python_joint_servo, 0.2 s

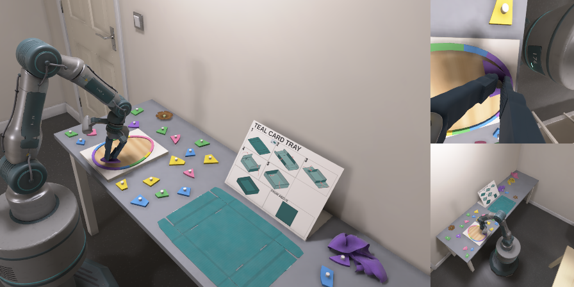R joints 20 16 126 7 55 -75, 364 -96 820, -23 19 -95, -73 62 30, 10. Torso joints 21. Base. Camera -595 -959 1768, 76 29 -57, 39 -92 5
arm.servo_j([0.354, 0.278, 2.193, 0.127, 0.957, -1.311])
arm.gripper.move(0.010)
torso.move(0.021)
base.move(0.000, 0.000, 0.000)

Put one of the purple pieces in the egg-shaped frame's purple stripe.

arm.servo_j([0.358, 0.303, 2.191, 0.131, 0.934, -1.310])
arm.gripper.move(0.007)
